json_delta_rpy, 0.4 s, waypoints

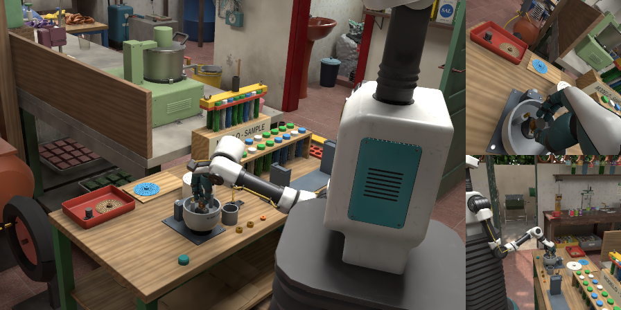R 444 -370 120, 1 -1 -100, 75 -66 1, 19, tips 15 31 124, 24 64 126, 5 65 125, -10 43 56, -22 41 51. Base. Camera 47 845 881, 22 -87 -43, -96 -28 6

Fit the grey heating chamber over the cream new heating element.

{"arm": {"position": {"x": -25.8, "y": -32.8, "z": 0.1}, "rotation": {"roll": -0.1, "pitch": -0.2, "yaw": -5.9}, "grip": 0.62, "thumb": {"thumb_x": 0.0, "thumb_y": -21.8, "thumb_z": 0.1}, "index": {"index_x": 0.0, "index_y": 19.6, "index_z": 0.0}, "middle": {"middle_x": 1.0, "middle_y": 19.2, "middle_z": 0.0}, "ring": {"ring_x": 0.1, "ring_y": -2.1, "ring_z": 6.3}, "little": {"little_x": 0.9, "little_y": -2.6, "little_z": 5.9}}, "base": {"forward": -0.2, "left": 0.1, "turn_left": 0.0}}
